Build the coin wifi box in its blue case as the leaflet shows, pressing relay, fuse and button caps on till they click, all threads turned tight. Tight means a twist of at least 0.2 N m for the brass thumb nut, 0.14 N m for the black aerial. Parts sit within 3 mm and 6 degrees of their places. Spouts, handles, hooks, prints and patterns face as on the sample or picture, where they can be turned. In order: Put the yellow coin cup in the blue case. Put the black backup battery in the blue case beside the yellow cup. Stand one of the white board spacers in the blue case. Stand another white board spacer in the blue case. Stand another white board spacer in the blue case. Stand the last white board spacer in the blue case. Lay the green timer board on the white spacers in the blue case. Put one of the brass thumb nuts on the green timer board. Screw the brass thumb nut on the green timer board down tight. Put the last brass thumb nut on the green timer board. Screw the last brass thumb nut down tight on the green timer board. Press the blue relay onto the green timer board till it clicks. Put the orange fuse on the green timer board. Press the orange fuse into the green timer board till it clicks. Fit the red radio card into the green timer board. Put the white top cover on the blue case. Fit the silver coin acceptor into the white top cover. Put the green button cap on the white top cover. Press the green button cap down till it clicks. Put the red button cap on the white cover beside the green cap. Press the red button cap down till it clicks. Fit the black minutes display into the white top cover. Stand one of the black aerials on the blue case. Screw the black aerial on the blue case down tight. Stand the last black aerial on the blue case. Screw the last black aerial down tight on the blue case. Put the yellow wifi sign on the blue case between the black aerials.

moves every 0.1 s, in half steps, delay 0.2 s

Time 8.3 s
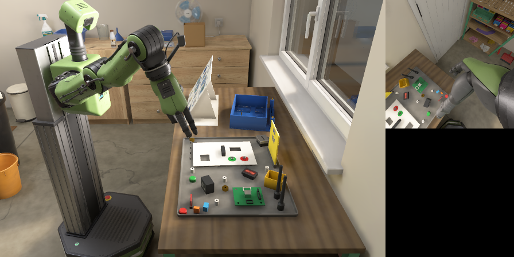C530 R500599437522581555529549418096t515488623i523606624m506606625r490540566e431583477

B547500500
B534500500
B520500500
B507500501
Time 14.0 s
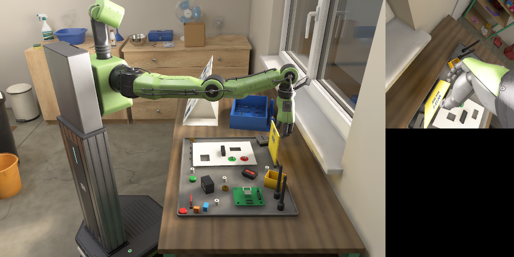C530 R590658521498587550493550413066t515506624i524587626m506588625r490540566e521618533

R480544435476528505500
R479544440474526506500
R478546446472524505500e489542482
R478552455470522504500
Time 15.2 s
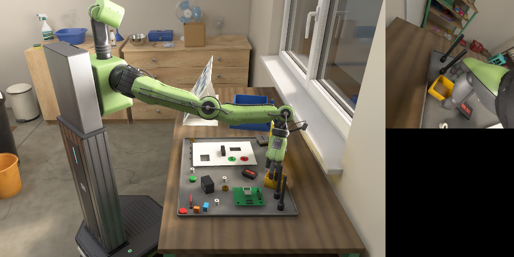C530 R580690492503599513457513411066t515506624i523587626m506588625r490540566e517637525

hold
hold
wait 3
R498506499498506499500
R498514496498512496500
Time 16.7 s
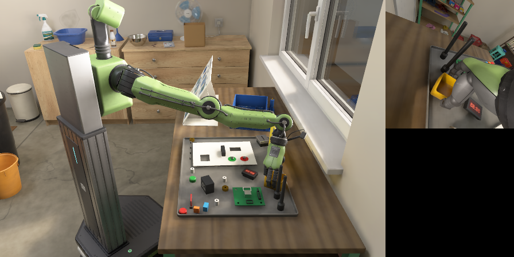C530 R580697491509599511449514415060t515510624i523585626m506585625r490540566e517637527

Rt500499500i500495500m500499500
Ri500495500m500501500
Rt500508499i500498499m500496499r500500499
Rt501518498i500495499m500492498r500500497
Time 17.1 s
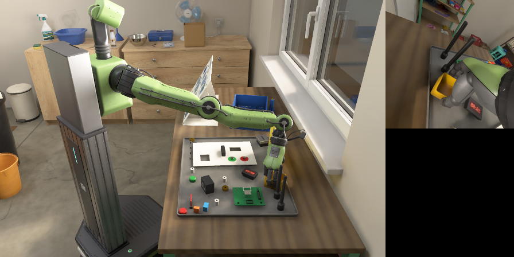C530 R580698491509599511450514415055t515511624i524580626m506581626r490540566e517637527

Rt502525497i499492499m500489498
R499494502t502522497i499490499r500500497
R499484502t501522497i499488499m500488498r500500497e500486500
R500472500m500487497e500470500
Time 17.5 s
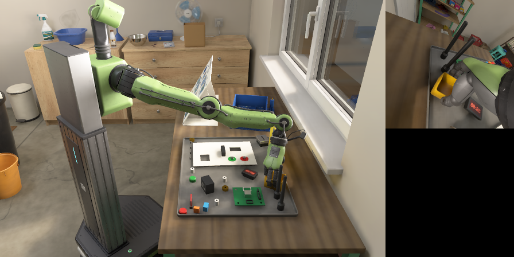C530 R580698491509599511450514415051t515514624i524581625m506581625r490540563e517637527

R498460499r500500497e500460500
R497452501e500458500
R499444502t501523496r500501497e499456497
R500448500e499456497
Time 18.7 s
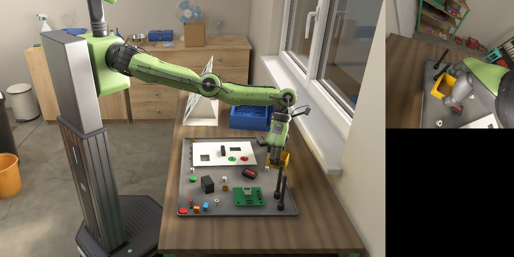C530 R580671491509599511449514415051t515514624i524580625m506580625r490542556e517614526

R499456502e500458500
R499458502e500458500
R499456502e500458500
R497456501e500458500
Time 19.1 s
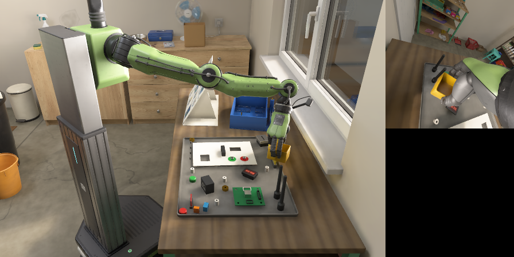C530 R580662491509599511449514415051t515514624i524580625m506580625r490543555e517605526

R498454499e500456500
R498456499e500456500
R499460502e500458500
R499468502e501460503
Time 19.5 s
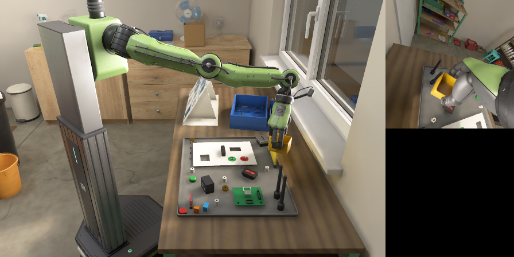C530 R580653491509599511449514415051t515514624i524580625m506580625r490543555e517595526

R499480502e501472503
hold
hold
R500498500
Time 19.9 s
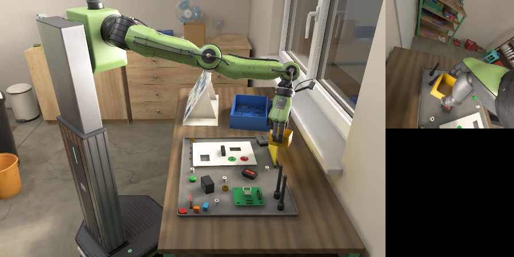C530 R580648491509599511449514415051t515514624i524580625m506580625r490543555e517587527

hold
hold
B500500501
B500500507
B500500517
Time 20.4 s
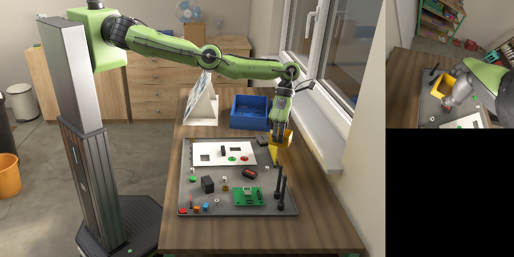C530 R580648491509599511449514415051t515514624i524580625m506580625r490543555e517587527

B500500530
R500498504 B500500541
R501498506 B500500551
R501498506 B500500559
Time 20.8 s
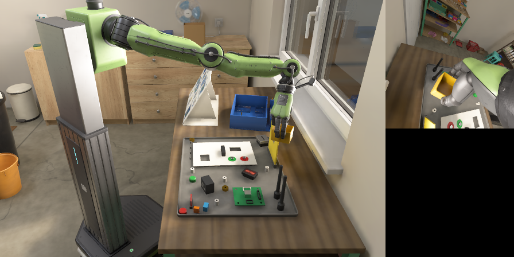C530 R584648502508599512455514412051t515514624i524580625m506580625r490543555e519587532

B500500567
B500500573
R497498503t502523496 B500500578
B500500581
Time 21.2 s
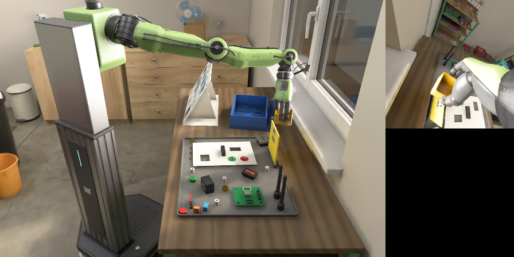C530 R594648537506599513471514405051t515514624i524580625m506580625r490543555e523587553

B500500582
B500500581
B500500578
B500500574
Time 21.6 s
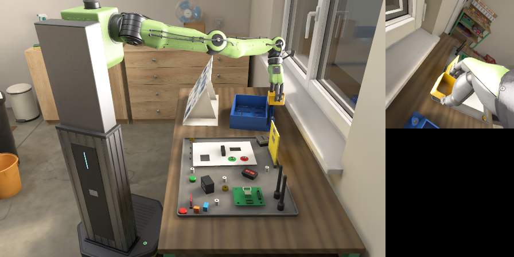C530 R596648585503599514494514401051t515514624i524580625m506580625r490543555e524587583

B500500568
B500500561
R501500497 B500500552
B500500542
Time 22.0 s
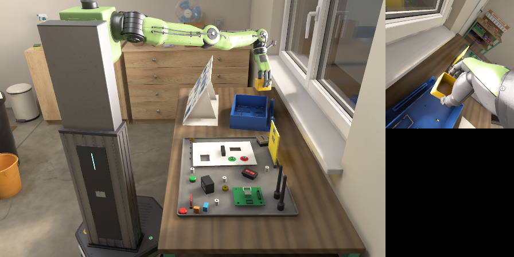C530 R588648626500599514515514402051t515514624i524580625m506580625r490543555e518587611

B500500531
R501498498 B500500520
R501498496
B506500501
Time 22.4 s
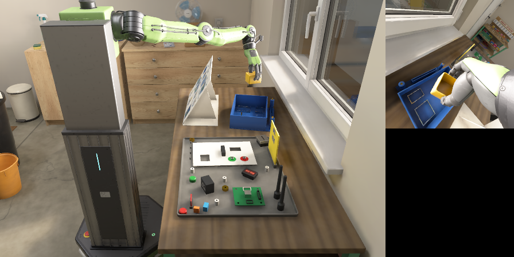C530 R581648648498599514526514404051t515514624i524580625m506580625r490543555e512587626

B515500499
R500500502 B527500499
B537500499
B547500499
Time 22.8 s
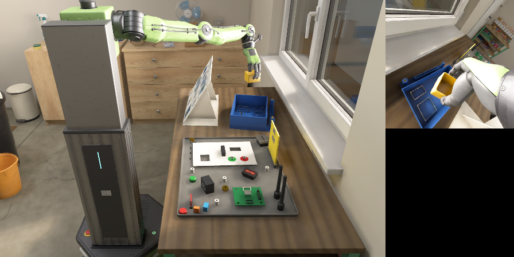C530 R580647651498599514527514405051t515514624i524580625m506580625r490543555e511587630

B555500500
B561500500
B566500500
B570500499
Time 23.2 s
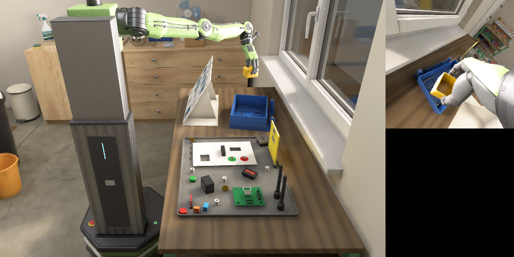C530 R581648672498599514526514405051t515514624i524580625m506580625r490543555e511587649

B570500499
B568500499
B565500500
B561500500
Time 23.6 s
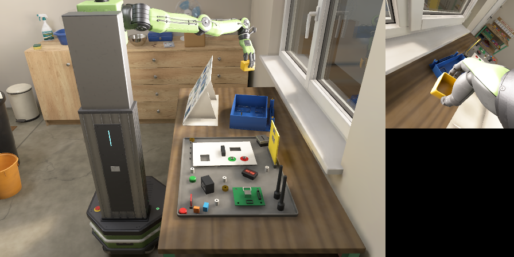C530 R581648701498599514526514405051t515514624i524580625m506580625r490543555e512587677

B554500500
B546500499
B536500499
B526500500
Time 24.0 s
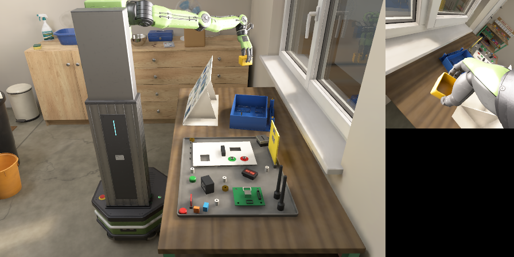C530 R582648726498599514526514405051t515514624i524580625m506580625r490543555e512587703

B514500500
B505500498
B500500489
B499500475
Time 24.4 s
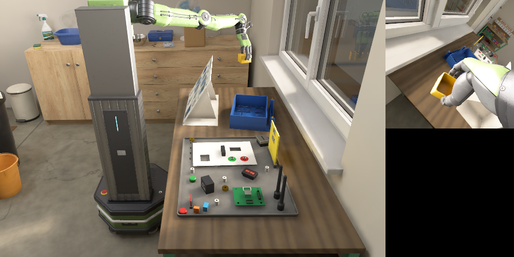C530 R582648735498599514526514404051t515514624i524580625m506580625r490543555e512587714

R501500496 B499500460
B500500448
B500500439
R499498498 B500500431
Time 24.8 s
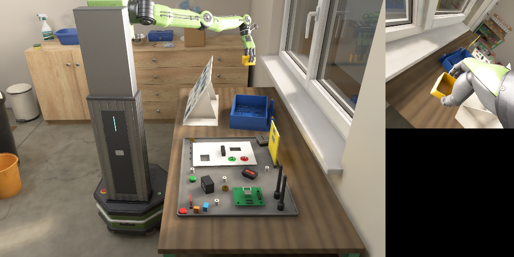C530 R588648719499599514518514403051t515514624i524580625m506580625r490543555e516587707

R498498496 B500500426
B501500422
R499498498 B500500422
B500500425
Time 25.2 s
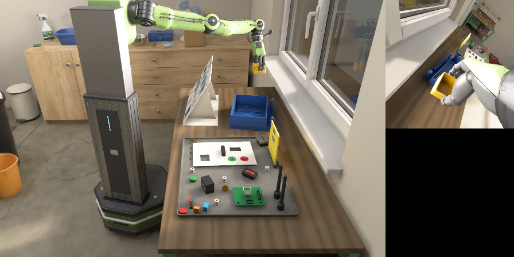C530 R596648678502599514498514401051t515514624i524580625m506580625r490543555e523587683

B500500430
B500500439
B500500449
R499498504 B500500461
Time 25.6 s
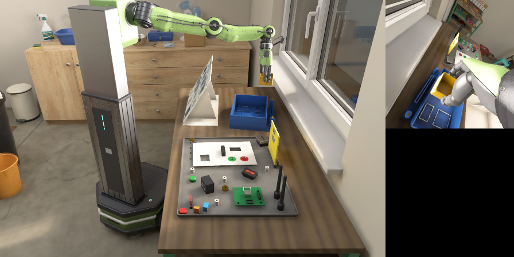C530 R596648635505599513477514404051t515514624i524580625m506580625r490543555e526587654

B500500473
R500500506 B500500487
R500500506
hold
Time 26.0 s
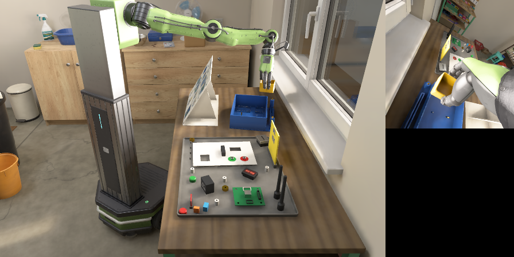C530 R593648615506599513467514407051t515514624i524580625m506580625r490543555e525587639

hold
hold
hold
R498484506499500502500
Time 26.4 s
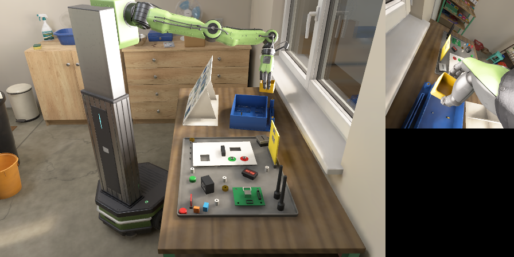C530 R593648615507599513467514407051t515514624i524580625m506580625r490543555e524587638

R497470516497500503500
R494480540496498505500
R490504563496496505500
R487528579495494503500
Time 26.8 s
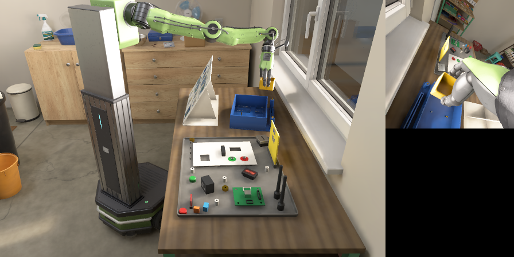C530 R593644617505599512467513406051t515514624i524580625m506580625r490543555e524588638

R483540583493494502500
R479550582496494502500
R476554580496494502500
R471558576497494503500
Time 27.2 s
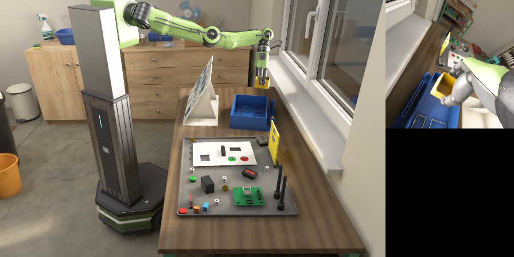C530 R590650633503600507471508405051t515514624i524580625m506580625r490543555e523595644

R468558573499494502500
R466558569499494502500
R465556565499494502500
R465550555500494503500
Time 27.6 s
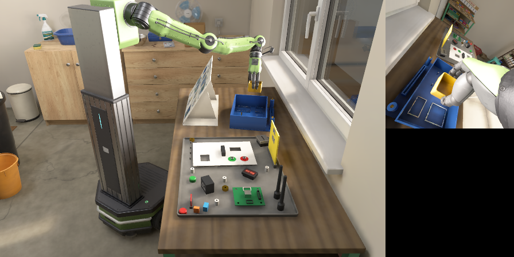C530 R584662649501600506475506403051t515514624i524580625m506580625r490543555e519605651

R471542546
R475532534500498500500
R482524527500498500500
R489512512
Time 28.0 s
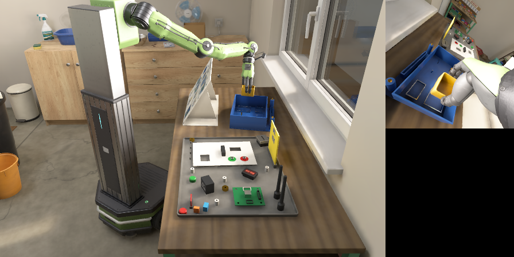C530 R577673660500600505478505403051t515514624i524580625m506580625r490543555e514613656

R496504505
hold
hold
hold
hold
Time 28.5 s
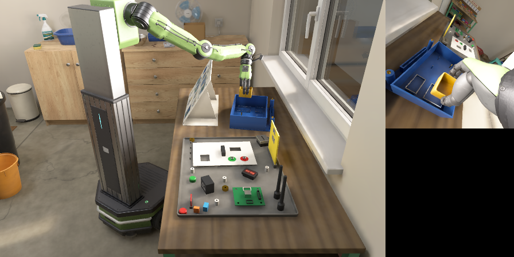C530 R575675662500600505479505402051t515514624i524580625m506580625r490543555e512615657

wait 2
R500494500
R500486500e500486500
R500478500e500476500
R500478500e500476500
Re500490500
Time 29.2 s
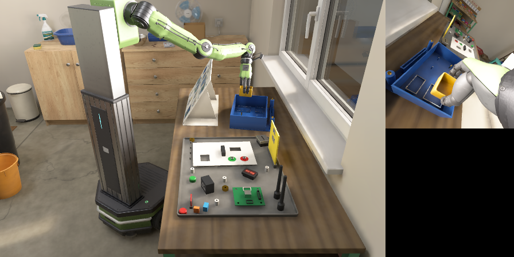C530 R575673662500600505479505402051t515514624i524580625m506580625r490543555e512614657

hold
hold
hold
hold
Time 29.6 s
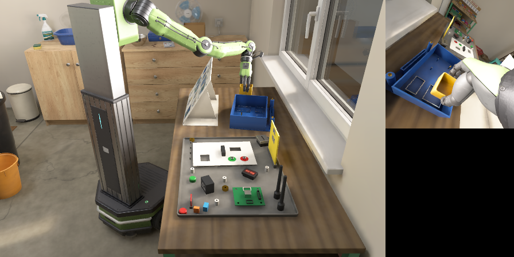C530 R575671662500600505479505402051t515514624i524580625m506580625r490543555e512611657

R500482500500502503500
R503472500500504506500
R504488498503506508500
R501522496505506507500
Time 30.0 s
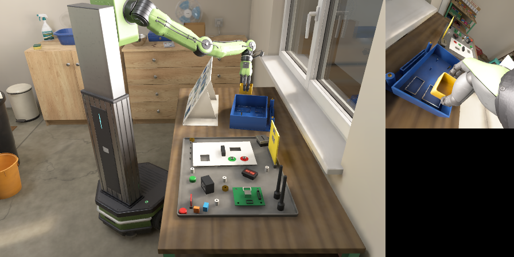C530 R575669662499600506478505403051t515514624i524580625m506580625r490543555e513611658

R498560496506502500500
R495584496505496494500
R493584496505496491500
R493572496504496490500
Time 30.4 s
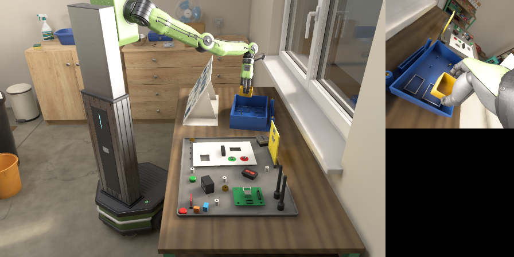C530 R575676662496600509475508403051t515514624i524580625m506580625r490543555e515606661

R494554498505496491500
R496538499
R497518500503500497500
hold
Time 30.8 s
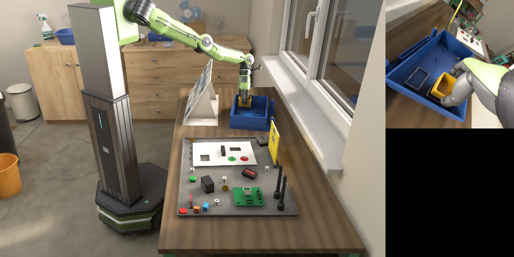C530 R574690661502599512479513403051t515514624i524580625m506580625r490543555e513608663

hold
R500500500
R500500500
hold
hold
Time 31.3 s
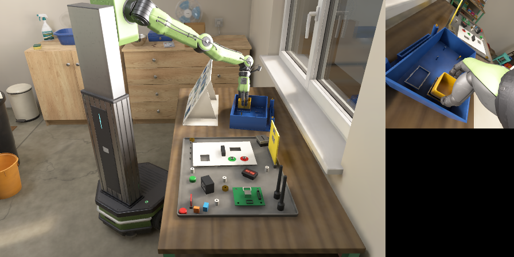C530 R574692661503599513479513403051t515514624i524580625m506580625r490543555e513608663

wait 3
R500500500498500499500
R500502500495500496500
R500502500495500493500
R500502500495498493500
R497502500495498493500
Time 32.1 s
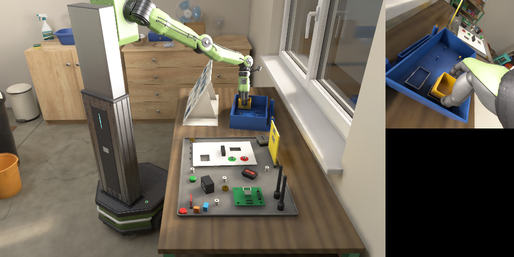C530 R574692661504599512479512403051t515514624i524580625m506580625r490543555e512610663

R494504500495500493500
R496506502498500496500
R500508500
R502506501501500498500
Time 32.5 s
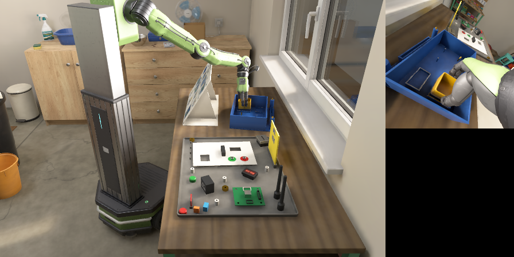C530 R574692661509599509480510402051t515514624i524580625m506580625r490543555e509616659

hold
R500500503
R500500503
R499500504
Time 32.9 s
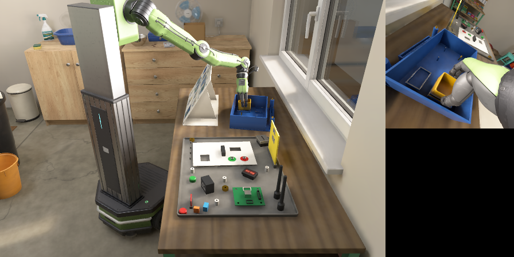C530 R574694661510599509481511403051t515514624i524580625m506580625r490543555e508616659

R497500503
R496500502499500502500
hold
R500502500500500503500
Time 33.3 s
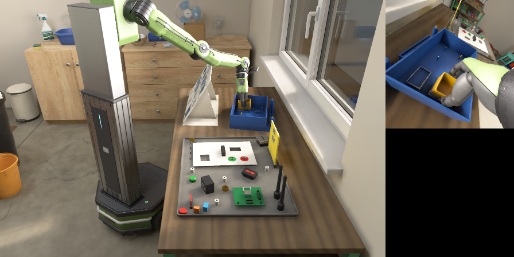C530 R573694662510599509481511403051t515514624i524580625m506580625r490543555e508616659

R501502498503500505500
R504504498505500507500
R504504498506500505500
R503504497505500504500
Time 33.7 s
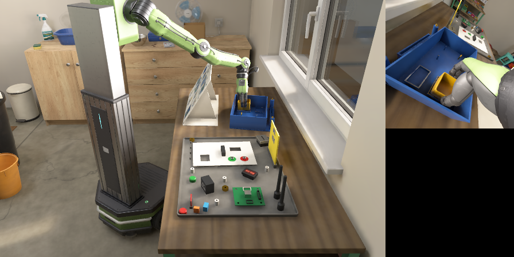C530 R573694661507599511480512403051t516514624i524580625m506580625r490543555e509615661

R501502498
R501504498
R500504500501500498500
hold
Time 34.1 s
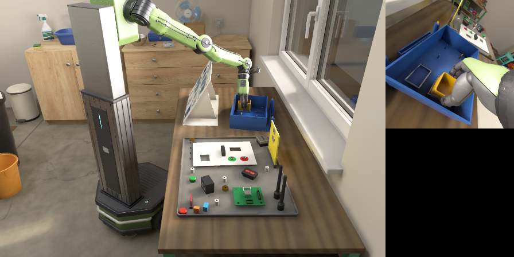C530 R574695661505599514480514403051t516514624i524580625m506580625r490543555e512610663

hold
hold
R500500500
hold
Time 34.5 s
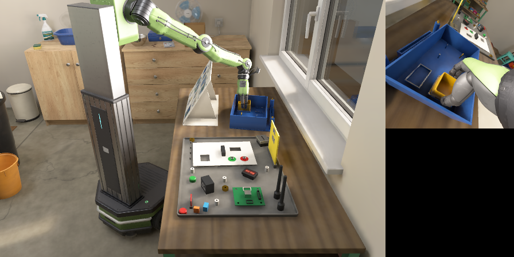C530 R574696661506599514480515403051t516514624i524580625m506580625r490543555e512609664

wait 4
R500502497497498500500
R498506496497494500500
R497508497
R497508497500498497500i499490499m499489498
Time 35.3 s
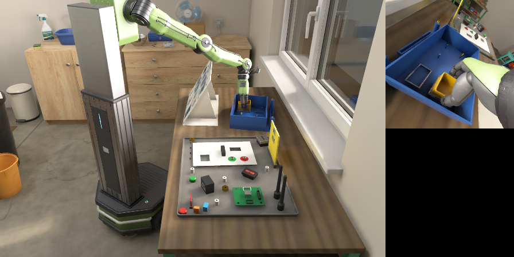C530 R574696661506599514481514403051t516514624i524580625m506580625r490543555e512610663

R497508497
hold
R498504499
Rt499523496m500490498
